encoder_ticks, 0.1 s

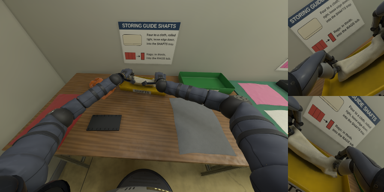R joints 75 22 -90 82 8 -60 87, 730 -59 913, 51 1 -86, 86 -2 51, 0, tips 16 47 121, 21 61 126, 4 61 125, -13 55 122, -28 57 109. L joints 57 30 -58 77 22 -35 44, 760 132 915, 50 -16 -85, -83 19 -52, 0, tips 17 -46 122, 21 -60 127, 4 -53 124, -12 -50 122, -27 -52 109. Torso joints 656. Base. Head 3 46. Camera 131 4 1368, 69 4 -72, 5 -100 0
2897,2302,1026,2978,2141,1368,3039,0,16,47,121,21,61,126,4,61,125,-13,55,122,-28,57,109,2699,2385,1386,2921,2294,1650,2543,0,17,-46,122,21,-60,127,4,-53,124,-12,-50,122,-27,-52,109,656,0,0,2048,2082,2572

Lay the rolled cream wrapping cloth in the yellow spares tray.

2900,2310,1030,3004,2184,1348,3021,0,19,67,110,20,43,119,5,53,122,-13,56,122,-27,58,109,2712,2408,1357,2953,2322,1619,2558,0,19,-69,109,20,-38,118,4,-47,121,-12,-51,122,-27,-52,109,655,0,0,2048,2082,2572
